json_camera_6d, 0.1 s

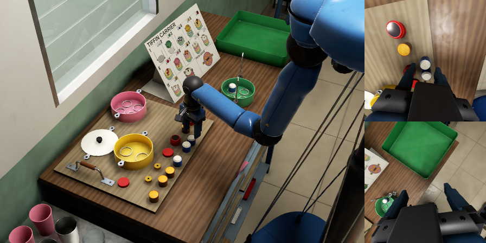R 510 -449 1915, -13 39 91, 95 -21 23, 94. L 38 36 1708, 0 73 68, 70 49 -52, 50. Base. Camera 2122, 0 -73 -68
{"right": {"position": [0.510, -0.449, 1.915], "rotation": [-0.283, -0.896, 0.342, 0.949, -0.212, 0.231], "gripper": 0.094}, "left": {"position": [0.038, 0.036, 1.708], "rotation": [0.718, -0.472, 0.512, 0.696, 0.490, -0.524], "gripper": 0.050}, "base": [0.000, 0.000, 0.000]}

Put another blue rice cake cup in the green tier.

{"right": {"position": [0.510, -0.450, 1.916], "rotation": [-0.283, -0.896, 0.342, 0.949, -0.212, 0.231], "gripper": 0.094}, "left": {"position": [0.037, 0.040, 1.710], "rotation": [0.717, -0.472, 0.513, 0.697, 0.490, -0.524], "gripper": 0.050}, "base": [0.000, 0.000, 0.000]}
